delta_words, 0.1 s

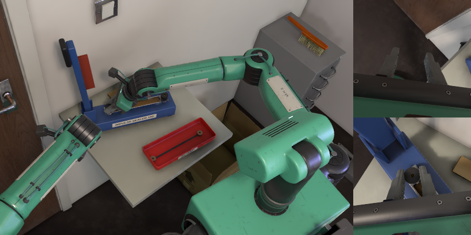R -101 1123 851, -58 81 9, 14 -1 99, 26. L -218 1039 577, -41 91 10, 24 1 97, 46. Base. Camera 1216, 10 80 59, 99 -12 0

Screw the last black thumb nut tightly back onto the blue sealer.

R left 1 up 1 cw 20 close 9 L right 0 B500500500
